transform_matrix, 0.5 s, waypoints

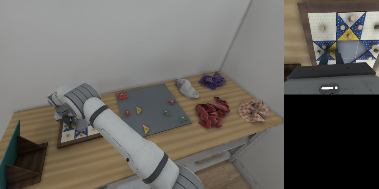R 624 413 838, 0 0 -100, 8 -100 0, 22. Base. Camera 3 126 1577, 70 -21 -68, -29 -96 0
matrix: 0.997 0.076 0.003 0.624 0.076 -0.997 -0.001 0.413 0.003 0.001 -1.000 0.838; gripper: 0.022
base: 0.000 0.000 0.000

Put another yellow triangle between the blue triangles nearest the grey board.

matrix: 0.997 0.076 0.003 0.621 0.076 -0.997 -0.001 0.407 0.003 0.001 -1.000 0.866
